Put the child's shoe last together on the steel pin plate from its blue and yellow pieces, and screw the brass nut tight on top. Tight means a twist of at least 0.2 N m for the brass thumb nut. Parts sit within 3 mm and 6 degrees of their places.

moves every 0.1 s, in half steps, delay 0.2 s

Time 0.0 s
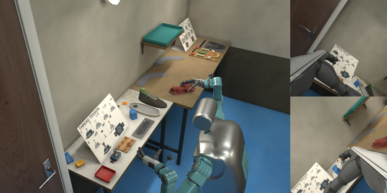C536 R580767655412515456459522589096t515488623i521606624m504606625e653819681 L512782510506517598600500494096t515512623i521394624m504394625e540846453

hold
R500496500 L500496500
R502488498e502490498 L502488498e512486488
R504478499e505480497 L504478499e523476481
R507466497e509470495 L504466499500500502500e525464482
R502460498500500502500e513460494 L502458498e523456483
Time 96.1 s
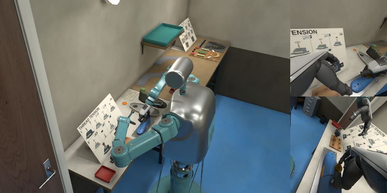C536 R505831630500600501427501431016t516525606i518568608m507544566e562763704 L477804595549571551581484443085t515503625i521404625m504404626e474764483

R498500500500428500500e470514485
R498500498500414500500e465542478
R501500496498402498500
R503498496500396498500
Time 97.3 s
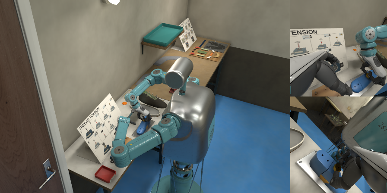C536 R505831629500600498595499469015t517525607i517568607m507543574e528763680 L477804595549571551581484443085t515503625i521404625m504404626e474764484

R500502502500500500500
hold
R500500500
Rt500504499i500497500
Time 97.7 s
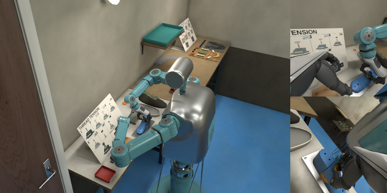C536 R505831630500600500598500478015t517525607i517568607m507543574e526762678 L477804595549571551581484443085t515503625i521404625m504404626e474764484

R502500500500502500500t500505499i500495500
R502500500500506500500t500505500
R502500500500508500500t500499500i500500499
R500500500500510500500t500503498i500497498m500500499
R500500500500516500500t501506497i501494497m500500497
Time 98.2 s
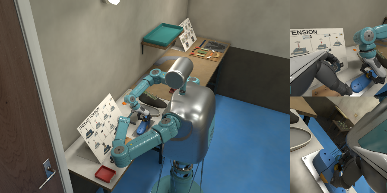C536 R505831630500600500597500475011t517528607i517565608m507543574e527763679 L477804595549571551581484443085t515503625i521404625m504404626e474764484

R500500500500528500500t501508497i501493497
R500500500500560500500m500500497e531498537
R500500502500590500500t501509497i501492497m500500497
R500500502500602500500m500500497e567498563
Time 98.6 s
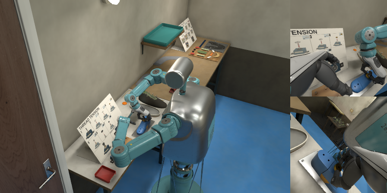C536 R505831630500600500591500458011t517528606i518564607m507543571e531763683 L477804595549571551581484443085t515503625i521404625m504404626e474764483

R500500502500606500500m500500497
R500500502500608500500e576490558
R500500502498604500500m500500497
R500500502498596500500
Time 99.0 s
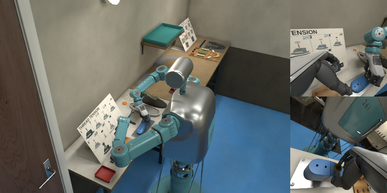C536 R504831630500600501537501407010t517529606i518565607m507543567e545762696 L477804595549571551581484443085t515503625i521404625m504404626e474764484

R500502502500586502500e550476528
R502502502500580502500t502508497m500501498
R502500500500574500500e534496515
R502500500498572498500
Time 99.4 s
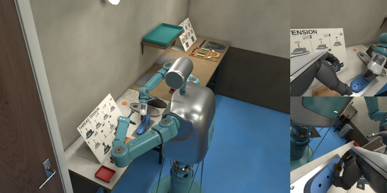C536 R504831630500600501469501405010t517529606i518565607m507544565e556757703 L477803595549571551581484443085t515503625i521404625m504404626e474764483

R502502498498574500500
R502502498500580500500
R502502500502588500500
R502500500500598500500
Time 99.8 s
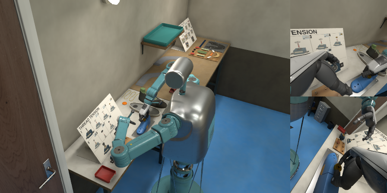C536 R505831631501600500424500435011t517529606i518565607m507544563e562765704 L477804595549571551581484443085t515503625i521404625m504404626e474764484

R502500500500606502500e459568463
R500500498502608502500
R500500498502598500500
R500500498502558500500
